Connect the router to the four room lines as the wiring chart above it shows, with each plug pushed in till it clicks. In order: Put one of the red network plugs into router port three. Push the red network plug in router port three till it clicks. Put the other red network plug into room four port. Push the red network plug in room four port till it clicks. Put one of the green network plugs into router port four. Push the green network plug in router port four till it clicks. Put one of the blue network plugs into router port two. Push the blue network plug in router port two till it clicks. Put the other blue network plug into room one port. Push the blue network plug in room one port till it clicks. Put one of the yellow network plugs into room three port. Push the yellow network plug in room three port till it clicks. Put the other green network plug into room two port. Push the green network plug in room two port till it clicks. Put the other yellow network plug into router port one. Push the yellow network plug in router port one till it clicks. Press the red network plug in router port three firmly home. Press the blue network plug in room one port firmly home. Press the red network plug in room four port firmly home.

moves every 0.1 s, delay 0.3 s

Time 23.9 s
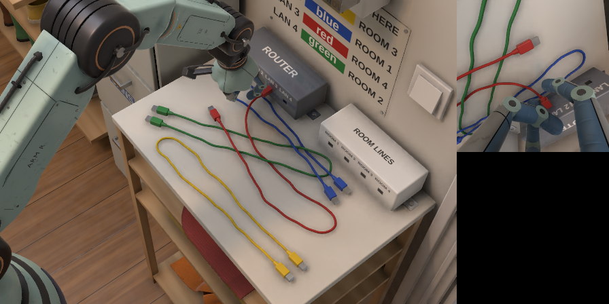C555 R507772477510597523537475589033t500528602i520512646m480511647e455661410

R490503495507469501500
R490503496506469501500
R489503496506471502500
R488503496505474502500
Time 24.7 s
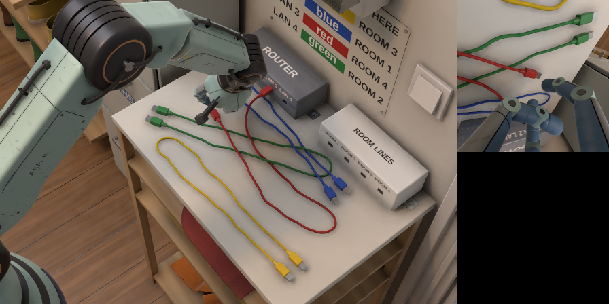C555 R497774473482591537459459581033t500528602i520512646m480511647e460660405

R500502500
R500510499499499500500
R499519499
R499523500500499501500
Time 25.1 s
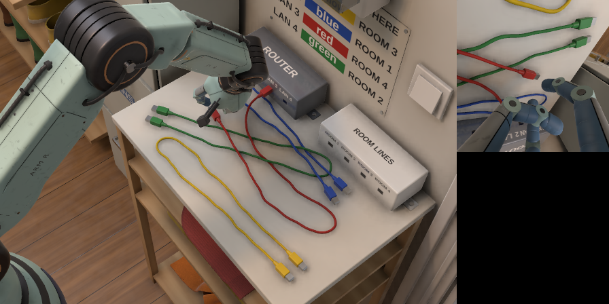C555 R496774473481591538458458580033t500528603i520512646m480511647e461661404

R500521500500499501500
R500516499500499500500
R500512500
R500506500
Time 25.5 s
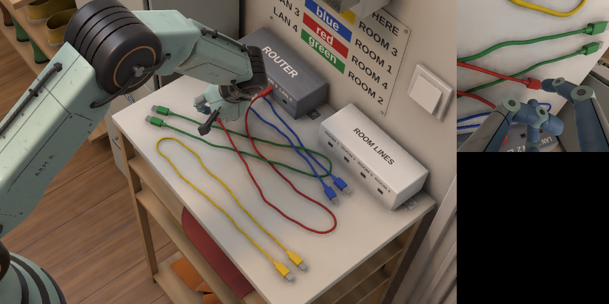C555 R496782473479591537457458580033t500528602i520512646m480511647e463665406

hold
hold
Ri493496501m507496501
Ri492495500m509495499
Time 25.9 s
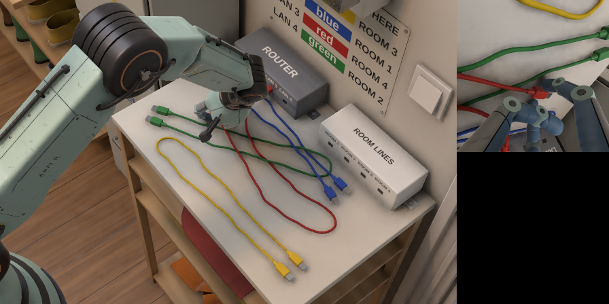C555 R496786473479591537456458579033t500528602i520512646m480511647e465668408

Ri491495499m510495498
Ri489494497m511493497
Ri488494496m511493496
hold
hold
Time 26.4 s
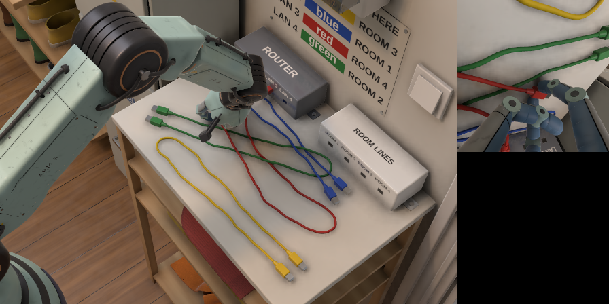C555 R496786473479591537456458579024t500528603i514508647m486508647e465668408

Ri489497495m511495495
hold
hold
hold
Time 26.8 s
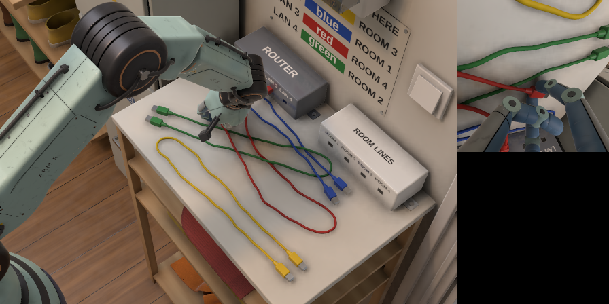C555 R496786473479591537456458579022t500528602i513505648m487506648e464668408

hold
R501489500500503500500
R503476499500506500500
R506472498500512500500
R508477496499519500500
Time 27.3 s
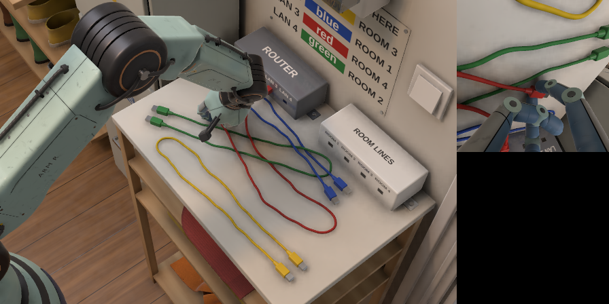C555 R496786473479591537456458579022t500528602i513505648m487506648e464668408

R510486492499523500500
R511492488500523500500
R510496486499523500500
R509497485498523499500
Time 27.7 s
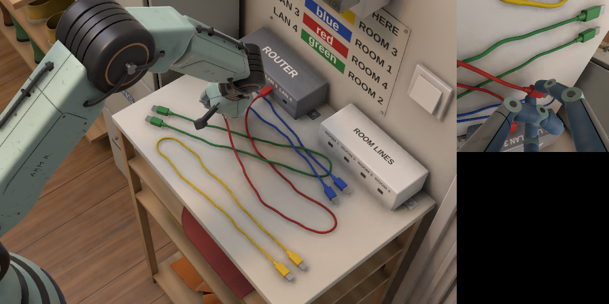C555 R499775472488591540475458587021t500528603i513504647m487504647e460658402

R509498485497523499500
R509499485497523500500
R509499486497523500500
R509499486497523501500
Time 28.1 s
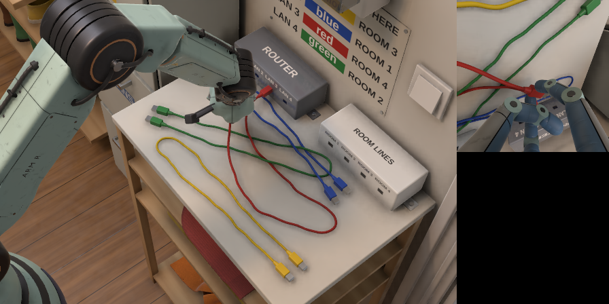C555 R504773465503591541506459591021t500528602i513504647m487503647e457653399

R509499486497523501500
R509500486497523501500
R509500486497523501500
R510500486498523501500
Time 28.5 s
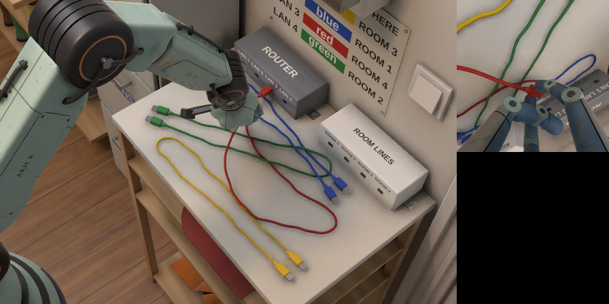C555 R508773459515593534538463585021t500528603i513504647m487503647e455651398

R511499485499523500500
R514500483499523499500
R521500475500521499500
R529500467500517499500
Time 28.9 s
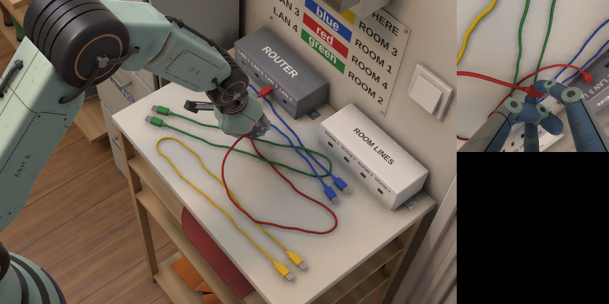C555 R512772453522594526562466571021t500528602i513504647m487503647e455650397

R534500462501513499500
R537501459501511498500
R537502459501510497500
R537502459501509497500
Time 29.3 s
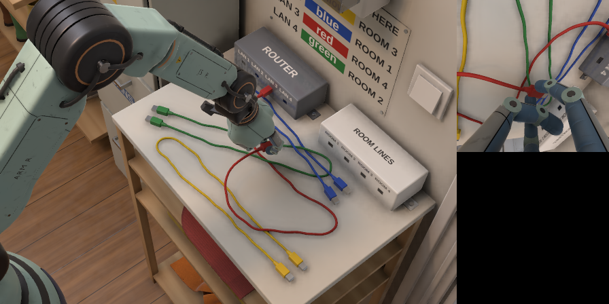C555 R521772443530594518580465549021t500528602i513504647m487503647e457650394

R536501460501509497500
R538501461501507497500
R539502464500499497500
R539503469500490498500
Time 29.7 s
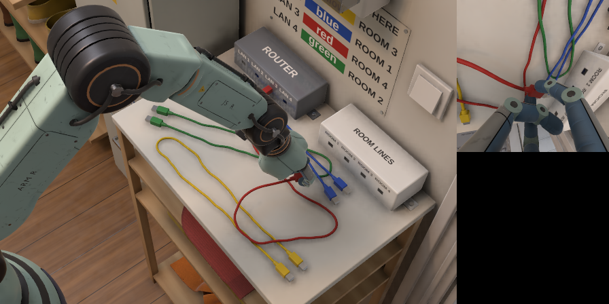C555 R537773425535592515585462536021t500528603i513504647m487503647e463652387

R537507484501483498500
R532511501501481499500
R522512512500484499500
R511510516500488499500
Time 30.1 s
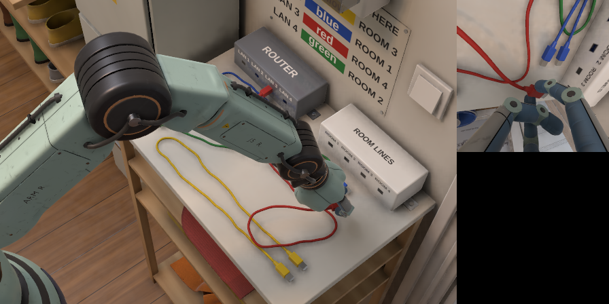C555 R556774408537591518582459539021t500528602i513504647m487502647e474659379

R503505512500493500500
R501501505500498500500
hold
hold
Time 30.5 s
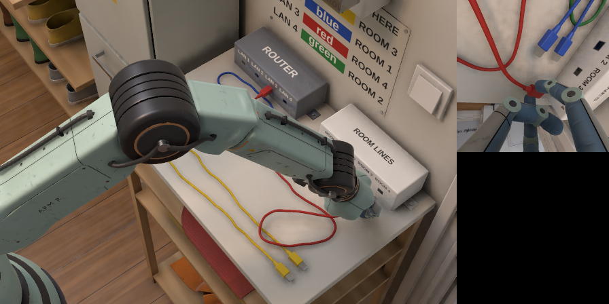C555 R564778412534591525572458555021t500528603i513505647m487502647e479666379

hold
hold
hold
hold
R504500502500495500500
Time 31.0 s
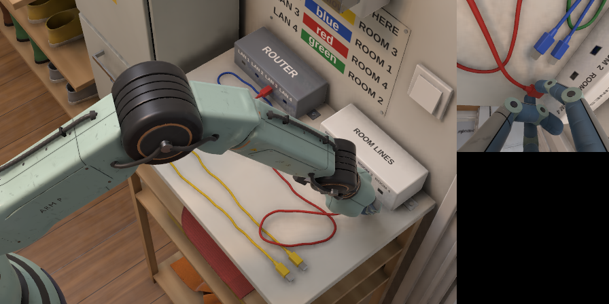C555 R564779414533591526572458556021t500528602i513505647m487502647e479667380

R509500505500490499500
R512500507500488499500
R511500507499489500500
R507500504500494500500
hold
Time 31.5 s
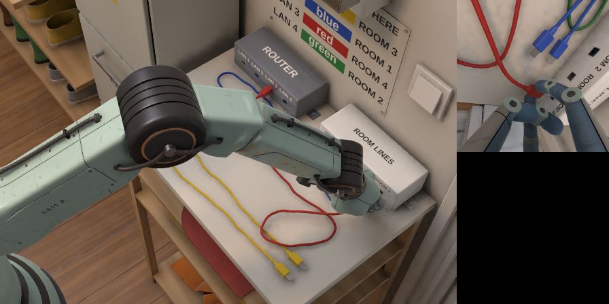C555 R567779415531591529566458562021t500528603i513505647m487502647e480669379

hold
hold
hold
hold
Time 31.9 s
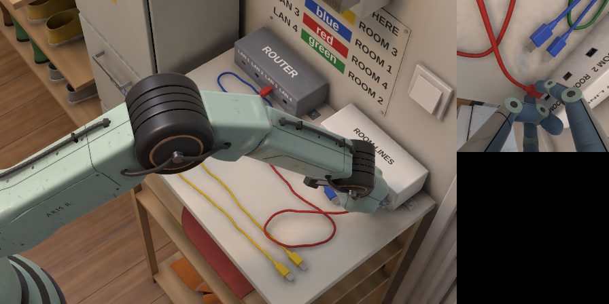C555 R569779417529591531561458567021t500528602i513505647m487502647e482672379

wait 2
R501500500498500499500
R501501501
R502501502499500499500
R503500502499500499500
R503500502
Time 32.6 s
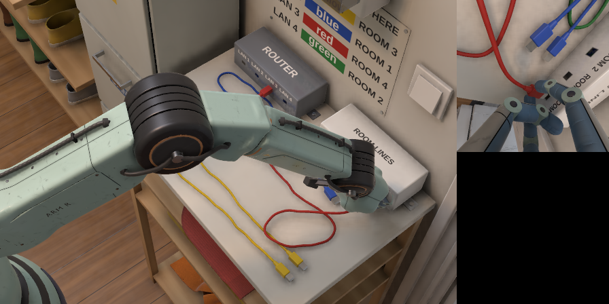C555 R569779416530591530560458568021t500528603i513505647m487502647e482672380

R502500502
R502500502
R502500502
R502500501
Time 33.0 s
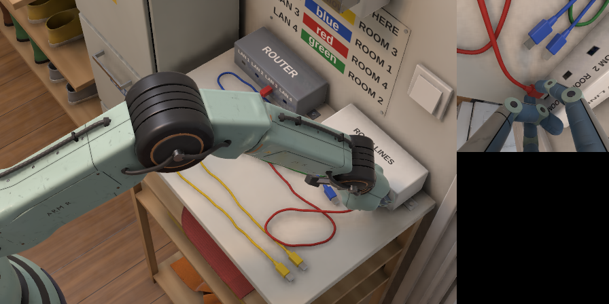C555 R570779417531591528560458568021t500528602i513505647m487502647e482673380

hold
hold
hold
hold
